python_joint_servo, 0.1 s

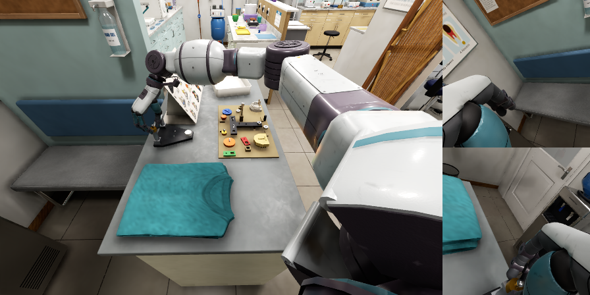R joints 109 51 -93 79 121 -66 -65, 780 -279 110, -1 -3 -100, 10 99 -3, 16, tips 21 41 153, 34 77 155, 8 77 154. L joints 107 38 -45 106 61 -111 49, 720 174 467, 1 0 -100, -100 0 -1, 119, tips 22 14 152, 30 -130 154, 6 -130 154. Torso joints 482. Base. Head -47 45. Camera 169 -60 567, 48 -51 -71, -73 -68 0
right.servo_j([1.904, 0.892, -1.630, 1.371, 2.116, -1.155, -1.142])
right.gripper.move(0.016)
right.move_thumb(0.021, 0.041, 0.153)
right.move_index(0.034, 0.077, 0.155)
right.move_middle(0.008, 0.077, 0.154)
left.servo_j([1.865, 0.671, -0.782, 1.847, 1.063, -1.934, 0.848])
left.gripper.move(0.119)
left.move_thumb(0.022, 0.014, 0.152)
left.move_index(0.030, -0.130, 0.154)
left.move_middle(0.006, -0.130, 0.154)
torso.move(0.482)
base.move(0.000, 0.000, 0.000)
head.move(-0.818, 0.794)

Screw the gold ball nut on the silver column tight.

right.servo_j([1.937, 0.983, -1.684, 1.538, 1.955, -0.900, -0.707])
right.gripper.move(0.001)
right.move_thumb(0.023, 0.059, 0.147)
right.move_index(0.032, 0.067, 0.152)
right.move_middle(0.008, 0.067, 0.151)
left.servo_j([1.866, 0.671, -0.783, 1.846, 1.063, -1.935, 0.847])
